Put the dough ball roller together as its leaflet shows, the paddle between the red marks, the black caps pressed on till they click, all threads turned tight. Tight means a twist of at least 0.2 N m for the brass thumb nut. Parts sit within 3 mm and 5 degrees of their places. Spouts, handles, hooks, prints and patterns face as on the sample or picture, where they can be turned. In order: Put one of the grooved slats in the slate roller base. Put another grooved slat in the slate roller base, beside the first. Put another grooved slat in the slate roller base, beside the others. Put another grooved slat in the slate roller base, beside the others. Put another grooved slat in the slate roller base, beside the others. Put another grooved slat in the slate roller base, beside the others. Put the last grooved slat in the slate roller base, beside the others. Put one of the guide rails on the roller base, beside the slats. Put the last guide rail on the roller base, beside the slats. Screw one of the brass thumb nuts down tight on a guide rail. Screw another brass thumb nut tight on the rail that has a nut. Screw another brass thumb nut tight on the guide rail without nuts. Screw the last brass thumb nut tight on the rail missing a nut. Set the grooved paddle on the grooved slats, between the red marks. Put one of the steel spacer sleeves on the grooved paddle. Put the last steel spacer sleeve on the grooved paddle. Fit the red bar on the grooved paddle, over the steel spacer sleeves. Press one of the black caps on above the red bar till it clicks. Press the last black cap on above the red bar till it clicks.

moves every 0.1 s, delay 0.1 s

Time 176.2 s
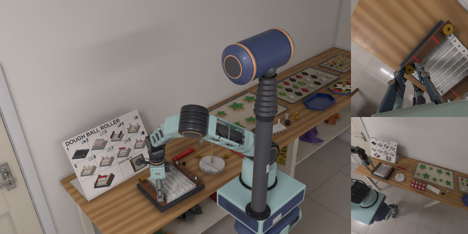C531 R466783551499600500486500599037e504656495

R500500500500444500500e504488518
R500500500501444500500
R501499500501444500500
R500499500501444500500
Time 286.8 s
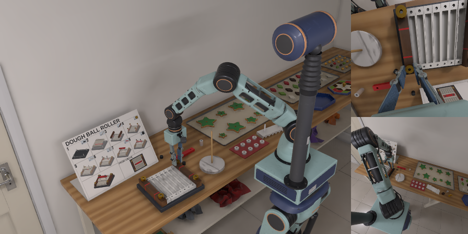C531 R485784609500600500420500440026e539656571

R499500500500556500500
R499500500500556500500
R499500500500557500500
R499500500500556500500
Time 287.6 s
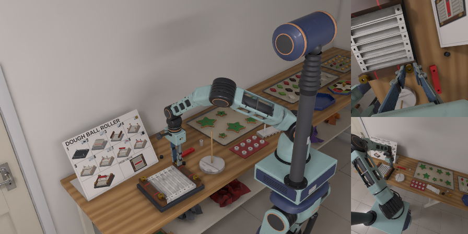C531 R485784609501600500448500585026e533664556

hold
R501500500500503500500
hold
hold
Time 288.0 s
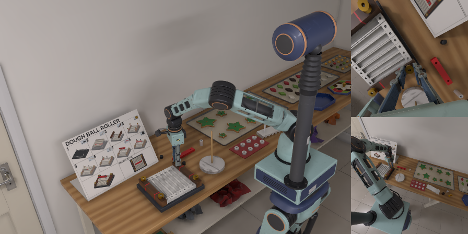C531 R484784609500600500471500596025e533666554

R501500500500507500500
R500500500500515500500e497506494
R500500500500517500500
R500500500500516500500
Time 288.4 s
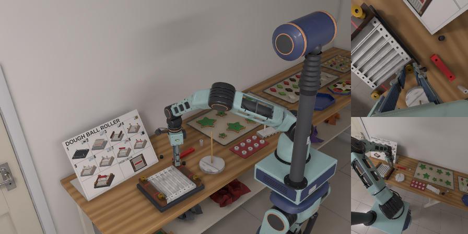C531 R485784609500600500485500599025e532667553

R500500500500510500500
hold
hold
R500500499500508500500
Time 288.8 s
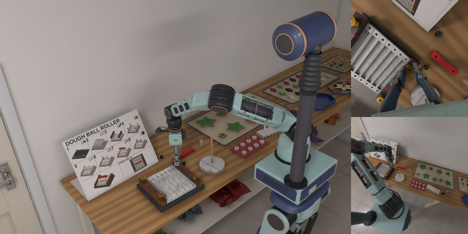C531 R484784609500600500496500600024e532668551

R500500499500515500500
R500500499499518500500
R500500499499518500500
R500500499500512500500
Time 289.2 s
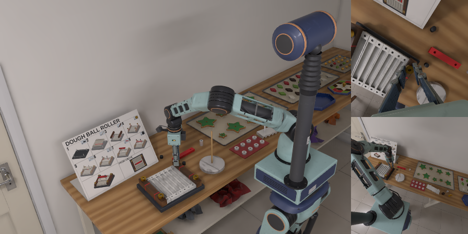C531 R484784610500600500515500599024e532669551

hold
hold
R501500499499501500513
hold
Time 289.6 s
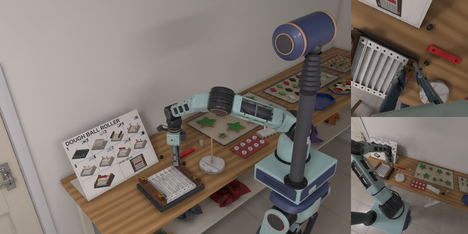C531 R484784610500600501522499598025e531669550

hold
hold
hold
hold
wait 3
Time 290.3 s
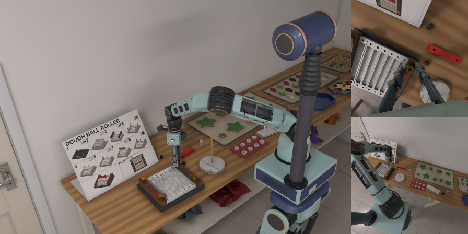C531 R485784609500600500523500597038e531669550

R500500501
hold
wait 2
R501490500
R503480503
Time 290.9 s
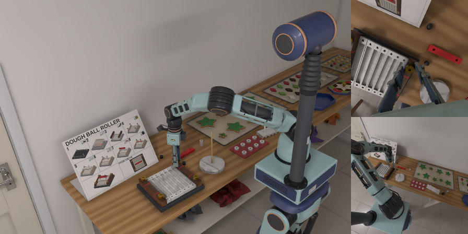C531 R485784610500600500523500597038e531669550

R512475513500498500500e507487502
R521476525500496499503e508485509
R527482534500495500500e507485518
R531490537500495500504
